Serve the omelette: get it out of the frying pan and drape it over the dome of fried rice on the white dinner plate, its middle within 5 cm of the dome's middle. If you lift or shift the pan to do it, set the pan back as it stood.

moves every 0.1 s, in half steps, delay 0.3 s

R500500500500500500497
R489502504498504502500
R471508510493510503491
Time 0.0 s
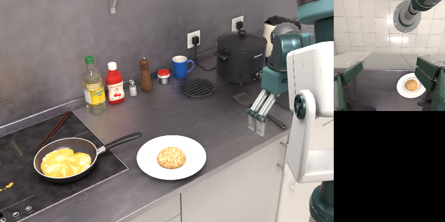C534 R581706537500600500419500441164e584565392

R451512515489516502500
R438516519487520503493
R427518522484524507500
R418520526480528508493
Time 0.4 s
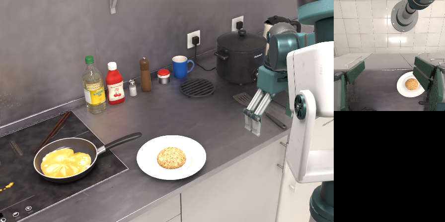C534 R576707539499600497416498446155e584565395

R411520529479528510500
R409522528479528510493
R412522527479530510500
R411522529479530510493
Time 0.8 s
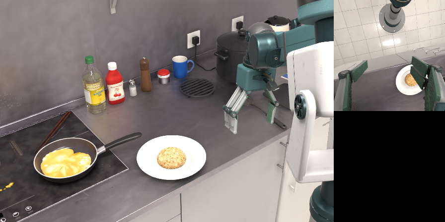C534 R557711544494598484406488467141e580567415

R411522529481530510500
R411522529481530510493
R412520527481530510500
R411520529481530510493
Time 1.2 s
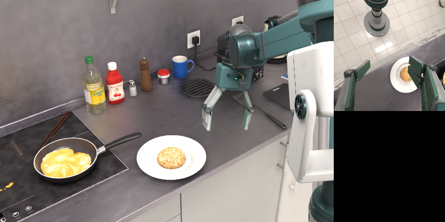C534 R537716550484595472402481491126e575572433

R412522527481532510500
R411522529481532510492
R411520529481530512500
R411520529481530512494
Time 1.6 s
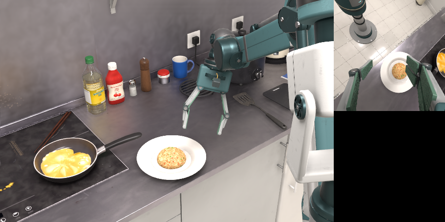C534 R517721556473589463404478517112e570579448

R411522529481532510500
R409522528481532510492
R411522529481532510500
R411520531481532510493
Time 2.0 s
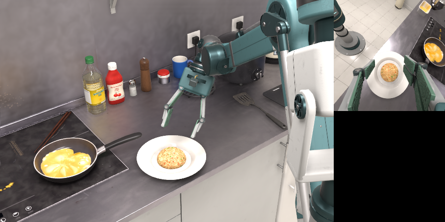C534 R497726562460581458412477541098e564587461

R411520531481532510500
R411522529481532510493
R413522529483532511500
R411520531484532509493
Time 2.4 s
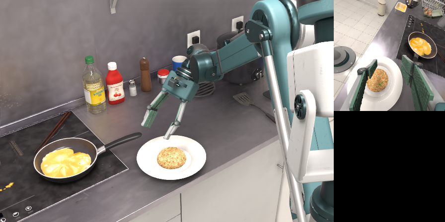C534 R480730568448574457423481561083e559593469

R411520529482532508500
R411520529482532508495
R418520528484532509500
R424518526486530509496
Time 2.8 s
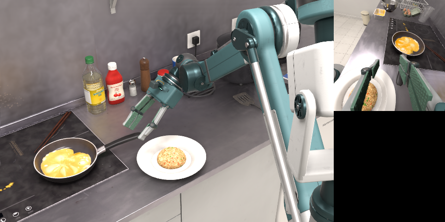C534 R460735574436565460439488579069e553600477

R437514523488526508500
R450512519490520506500
R469506511495514505500
R488502506
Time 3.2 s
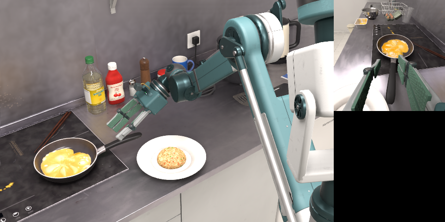C534 R441740580424557467460499591060e545609484

hold
hold
hold
R498502500
